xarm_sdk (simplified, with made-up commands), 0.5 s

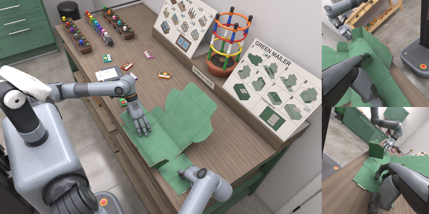R 492 -216 803, -1 14 -99, -6 99 14, 23, tips 17 19 107, 26 73 109, 6 44 75, -13 40 67. L 443 201 800, 2 12 -99, -1 99 12, 96, tips 16 25 117, 33 -142 97, 6 -157 96, -22 -143 98. Base. Camera 145 -531 1819, 35 56 -75, 86 -51 2
right.set_servo_cartesian([492.0, -215.5, 802.6, 172.0, -0.1, -176.7])
right.set_gripper_position(205)
right.move_thumb(17.0, 18.7, 107.3)
right.move_index(26.3, 72.8, 109.1)
right.move_middle(5.6, 43.9, 75.0)
right.move_ring(-13.1, 40.2, 66.8)
left.set_servo_cartesian([442.9, 201.5, 799.8, 173.2, 1.0, -179.6])
left.set_gripper_position(850)
left.move_thumb(16.5, 24.8, 116.5)
left.move_index(33.2, -142.0, 96.9)
left.move_middle(5.6, -157.4, 95.9)
left.move_ring(-21.7, -143.0, 98.0)
base.move(0.0, 0.0, 0.0)

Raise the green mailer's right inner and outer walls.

right.set_servo_cartesian([493.0, -207.9, 810.1, 166.2, -0.1, -176.4])
right.set_gripper_position(198)
right.move_thumb(17.1, 19.4, 108.5)
right.move_index(26.3, 73.2, 108.4)
right.move_middle(5.6, 43.9, 74.3)
right.move_ring(-13.1, 40.2, 66.9)
left.set_servo_cartesian([442.2, 206.0, 786.5, 171.3, -0.2, -179.5])
left.move_thumb(17.4, 14.4, 120.8)
left.move_index(32.4, -137.6, 101.3)
left.move_middle(5.6, -149.7, 106.0)
left.move_ring(-21.1, -137.8, 103.1)
